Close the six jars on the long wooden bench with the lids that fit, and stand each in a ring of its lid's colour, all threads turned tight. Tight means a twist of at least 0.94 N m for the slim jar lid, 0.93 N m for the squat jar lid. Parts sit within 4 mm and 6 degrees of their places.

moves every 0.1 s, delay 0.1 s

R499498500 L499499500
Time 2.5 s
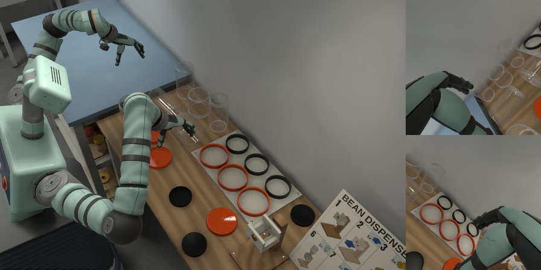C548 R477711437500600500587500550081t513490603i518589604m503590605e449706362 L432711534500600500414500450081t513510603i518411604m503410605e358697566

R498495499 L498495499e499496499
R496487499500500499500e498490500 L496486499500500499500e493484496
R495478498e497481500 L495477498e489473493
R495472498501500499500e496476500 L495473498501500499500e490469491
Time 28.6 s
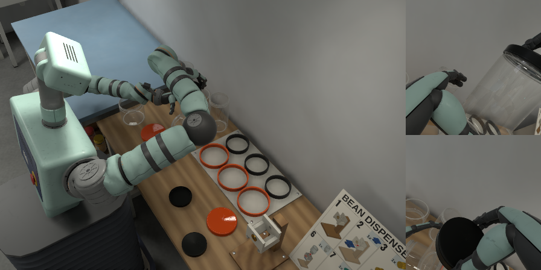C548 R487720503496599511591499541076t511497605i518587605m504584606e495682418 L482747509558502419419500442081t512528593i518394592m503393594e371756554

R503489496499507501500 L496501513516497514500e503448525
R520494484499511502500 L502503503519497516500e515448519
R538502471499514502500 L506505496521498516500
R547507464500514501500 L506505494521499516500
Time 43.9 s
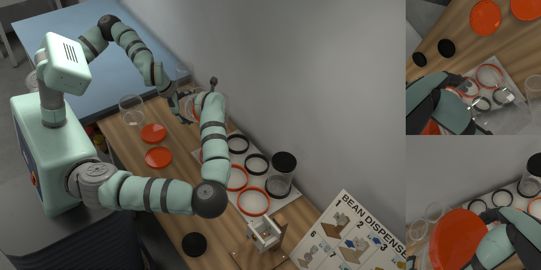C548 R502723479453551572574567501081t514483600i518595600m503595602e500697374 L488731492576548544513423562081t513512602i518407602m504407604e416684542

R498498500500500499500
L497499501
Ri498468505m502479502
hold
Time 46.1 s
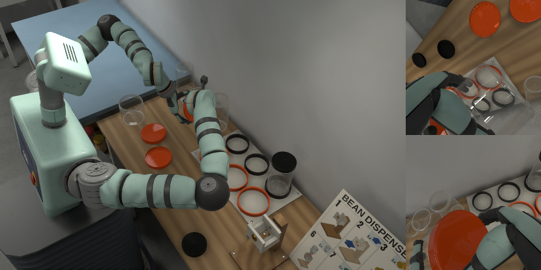C548 R494727484450552569574567502081t512481599i518593601m503593603e502698380 L487731492575548544513423562081t516512603i519408602m505408604e415684543

hold
L498498501500500500500
L495498501500500501500
L494497499t496468502m499521501
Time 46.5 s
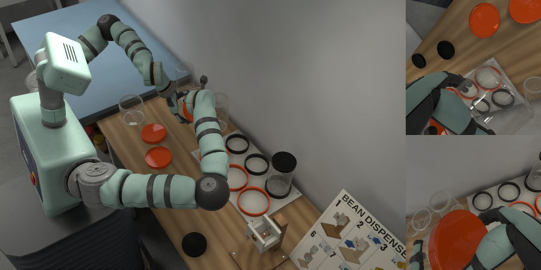C548 R494727484450552569574568502081t512481599i518593601m503593604e502698380 L486731492575549545514422562081t516513602i518408602m504408604e415684543

Rt501533506 L494496498
hold
R499499500
L499498499500502498500t495468502m501522501
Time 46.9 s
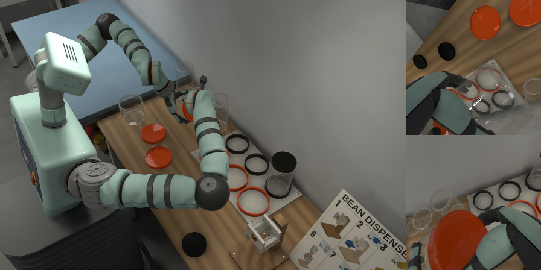C548 R493727485449552569573568503081t513481599i517593601m503593604e502698380 L485731492575549545514423562081t515513602i518408602m503408604e415683543

L500498499500504497500
L500498500500505497500
L499498500500505496500
L499498499500504497500
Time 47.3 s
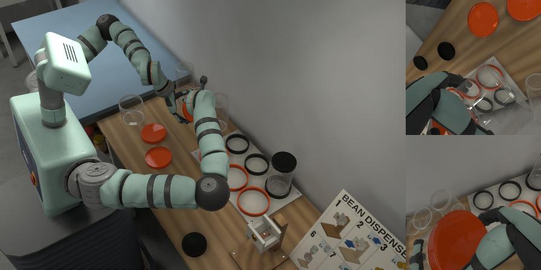C548 R493727485449552569573568503081t513480599i517593601m503592604e502698380 L486731492579546540514422561081t514513602i518408602m504408604e414685544

L499497499500504498500
L499497498
L500497498500501499500
hold
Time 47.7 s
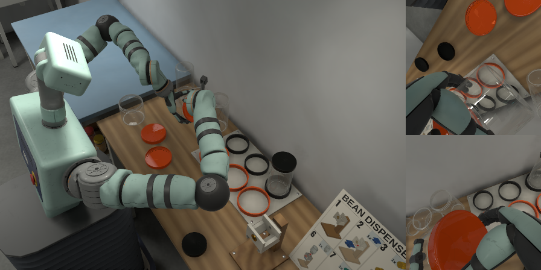C548 R494727484449552569573568503081t513480599i517593601m503592604e502698380 L487731492582544537515422560081t515513602i518408602m505408605e413686546

hold
hold
R497499501494506509500
R497499501488513519500
R497499502482519527500t499534506i499472504m502483501
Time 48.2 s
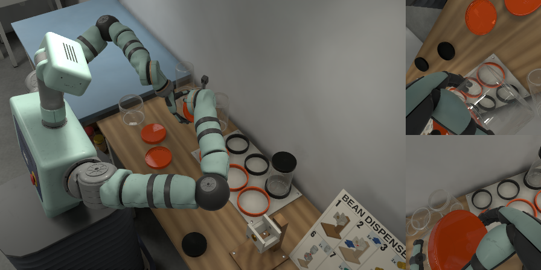C548 R494727484449552569569572498081t513480599i517593601m503592604e502698381 L487730491582544537515422560081t515513602i519408602m505408605e413686546

R497499501478523534500
R496499501476525537500
R496499501475526537500
R497499501475525537500
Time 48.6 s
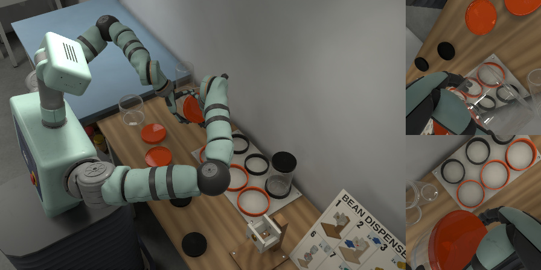C548 R493727484448548570522587457081t512481599i518593601m504593604e503696391 L487731492582544537515422560081t515513602i519408602m505408604e414686546

R497498501475525538500
R497498501475526537500
R497499501475526537500
R498499502476525538500
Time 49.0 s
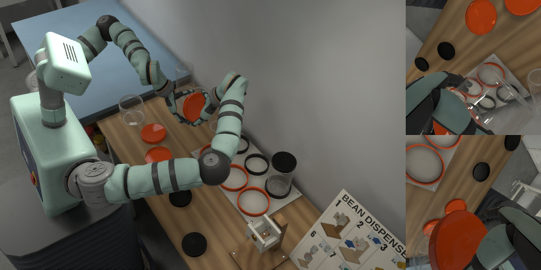C548 R493726485449546573456559432081t511481599i518593601m504593604e503700400 L487731492582544537515422560081t515513602i518408602m505408605e414686546

R498499502476525538500e501521504
R498499501475525537500t503534506
R498499501475525537500
R498499501476526538500
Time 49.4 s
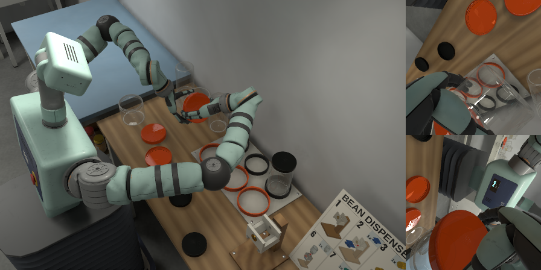C548 R493726485452546575415497447081t511481599i518593601m504593604e504708400 L487731492582544537515422560081t515513602i519408602m505408604e414686546

R498499501476526538500 Lt495467502i499537503
R499500501476525538500
R499500501476525537500
R499500501478524535500
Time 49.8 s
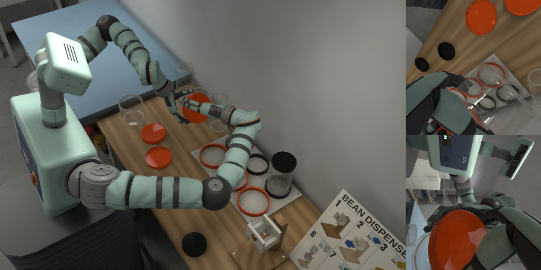C548 R493726486455548575422438493081t513481599i518593601m504593604e504718390 L487730491582544537515422560081t515513602i519408602m505408604e413686546

R498500501481521531500
R498500501485516524500e497498482
R498500501490510516500
R498500501495505509500
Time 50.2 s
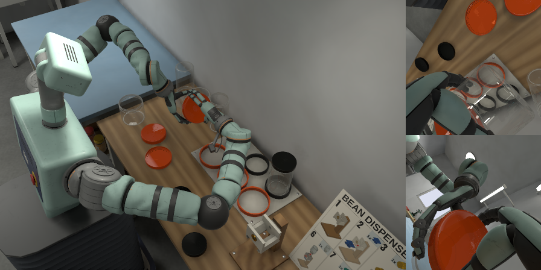C548 R494726486457550575461415535081t513481599i518593601m504593604e502718378 L487730491582544537515422560081t514513602i520408602m506408604e413686546

Rt502534506i497471504
hold
hold
Lt499475503i498528504m499516502
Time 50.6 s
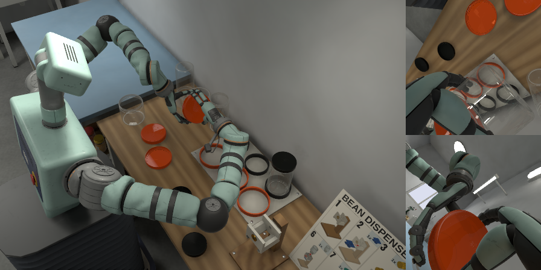C548 R494726486456550574469414540081t514481599i517593601m503593604e502718376 L487730491582544537515422560081t514513602i520408602m506408604e414686546

Lt499492502i499509503m500506501
Lt500501500i500499500m500500499
Li500499499m500499499
Lt499501500i500500499m500499499
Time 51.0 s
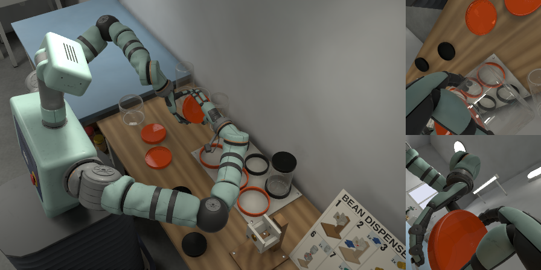C548 R494726486456550574469414540081t515481599i517593601m503593604e502718376 L487730491582544537515422560081t514514602i520405601m506406604e414686546

Rt499533506i499471504 Lt499500500i499500499m500499499
Lt499502499i499496497m499497497
Rt498534506 Lt499509494i498489492m498491492
Lt500514489i498485487m497487488
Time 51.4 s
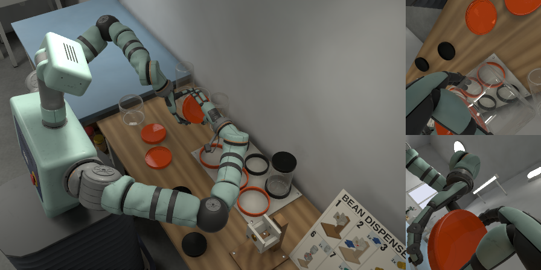C548 R494727486456550574469414540081t515481599i517593601m503592604e502718376 L487730491582544537515422560081t514517601i520402599m506403602e413686546

Lt498512489i498490492m498487489
Lt499506493i499496497m499494495
Rt497534506 Lm500499500
L497498499
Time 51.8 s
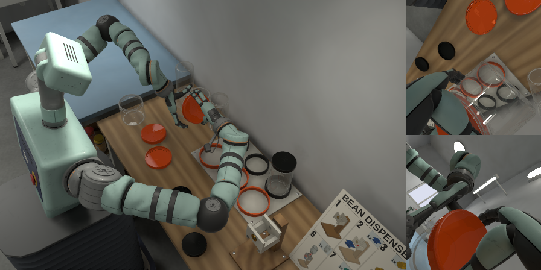C548 R494727486456550574469414540081t515481599i517593601m503592604e502718376 L487730491582544537515422560081t513531590i518389589m504389590e414686546

L492495497i500501501
L485491494i500501501
Rt497533506i499471504 L476487490t500500501
L471484488
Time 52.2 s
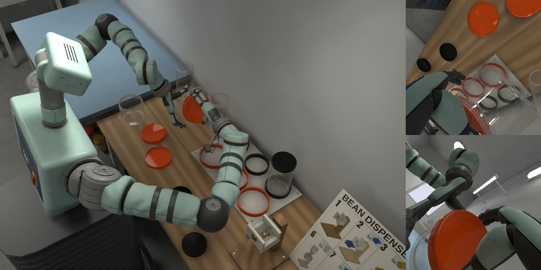C548 R494727486456550574469414540081t513481599i517593601m503593604e502718376 L484729490582544537515422560081t513531589i518390590m504390592e413684546

L475486490
L484491494
L492496498
hold
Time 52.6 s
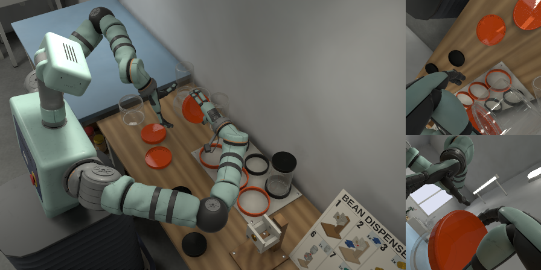C548 R493727486456550574469414540081t512481599i518593601m504593604e502718376 L474724485582544537515422560081t513531590i518391590m504390592e409678545

hold
hold
R498498500 L494496498499502499500t500498501i500503502m500503502
L490495497498505496500m500501501
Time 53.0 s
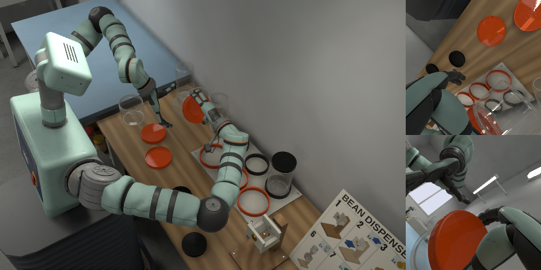C548 R494727486456550574469414540081t512481599i518593601m504593604e502718376 L474723486582544537515422560081t513531590i518391590m504390592e409678545

Rt500533506 L490498502497512491500t500490506i500508505m500504502
L491504509496518486500t500498501i500501500m500501500
L492510517497520482500t500493505i500505503m500504502
L493514521499519481500t500503499i500498499m500500501
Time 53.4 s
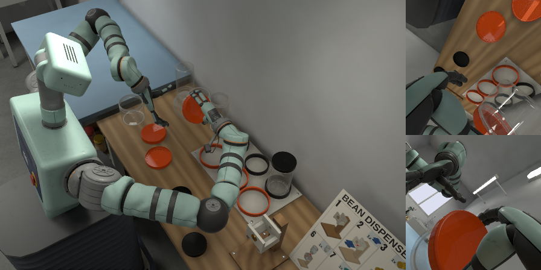C548 R494727486456550574469414540081t512481599i518593601m504593604e502718376 L471723486592534520515422561081t513525594i518396594m504393593e402686554

L494515521502517481500t500499501i500501501m500501501
Rt501533506 L496515520504515481500t500504498i500497499m500499500
L498515519505514482500i500498499
L499515518507513482500
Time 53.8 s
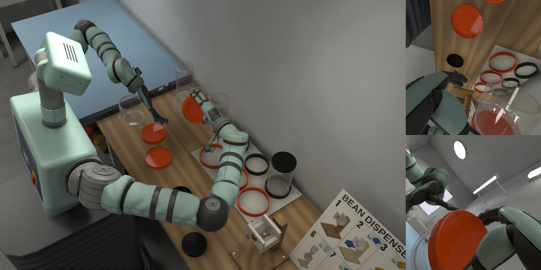C548 R493727486456550574469414540081t512481599i518593601m504593604e502718376 L469730495600503492507417556081t513526594i518395594m504394594e380708566

L501514518508512481500t500501499
L503513517508512481500
L504514516509512482500
L506514516511512481500
